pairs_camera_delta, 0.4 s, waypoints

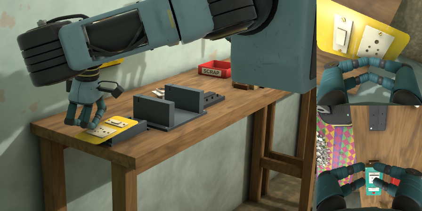R 264 -177 1500, 0 95 31, -79 -19 58, 14, tips 19 -15 109, 19 15 109, -19 15 109, -19 -15 110. L -173 59 1153, -6 92 39, -31 36 -88, 0, tips 19 6 109, 19 -6 109, -19 -5 108, -19 5 108. Base. Camera 434, 0 -95 -31

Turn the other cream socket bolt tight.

R: position x=+0 y=+0 z=+1 rotation rx=-0.1 ry=+0.0 rz=+0.0 grip=-1 thumb thumb_x=+0 thumb_y=+0 thumb_z=+0 index index_x=+0 index_y=+0 index_z=+0 middle middle_x=+0 middle_y=+0 middle_z=+0 ring ring_x=+0 ring_y=+0 ring_z=+0 | L: position x=+2 y=+0 z=+1 rotation rx=+0.2 ry=+0.9 rz=+0.7 thumb thumb_x=+0 thumb_y=-12 thumb_z=-10 index index_x=+0 index_y=+17 index_z=-15 middle middle_x=+0 middle_y=+15 middle_z=-14 ring ring_x=+0 ring_y=-15 ring_z=-14 | base forward=+0 left=+0 turn_left=+0.0
